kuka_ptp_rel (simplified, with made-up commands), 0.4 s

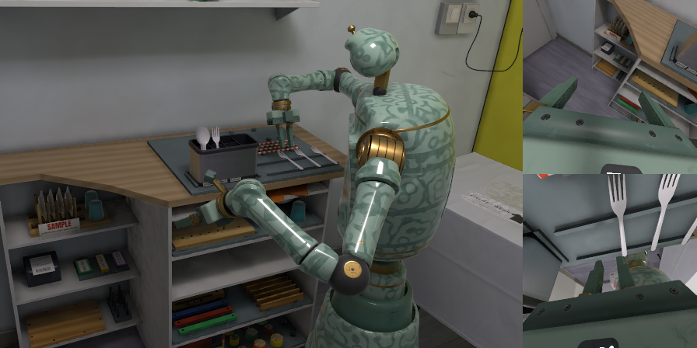R joints 96 75 -86 122 -100 104 -113, 360 -274 100, -24 33 -91, -80 -60 -1, 24. L joints 17 52 -1 122 -137 69 159, 534 298 93, 71 -41 -57, -49 -87 1, 110. Torso joints 274. Base. Camera 228 1472 782, 11 -90 -42, -99 -15 7

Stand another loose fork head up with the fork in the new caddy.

R: PTP_REL {A1 -5.01, A2 4.55, A3 -2.43, A4 -7.18, A5 6.17, A6 -0.19, A7 -14.18}
